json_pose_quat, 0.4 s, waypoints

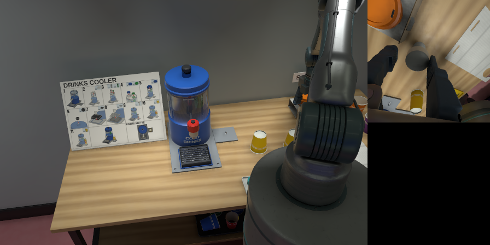R 463 -358 101, -10 -1 -100, -99 -3 10, 66. Base. Camera -355 441 936, 74 -22 -64, -33 -94 -6
{"arm": {"position": [0.463, -0.358, 0.101], "rotation": [0.037, 0.718, -0.695, -0.033], "gripper": 0.066}, "base": [0.000, 0.000, 0.000]}

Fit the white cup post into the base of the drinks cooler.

{"arm": {"position": [0.463, -0.358, 0.102], "rotation": [0.037, 0.718, -0.695, -0.034], "gripper": 0.016}}
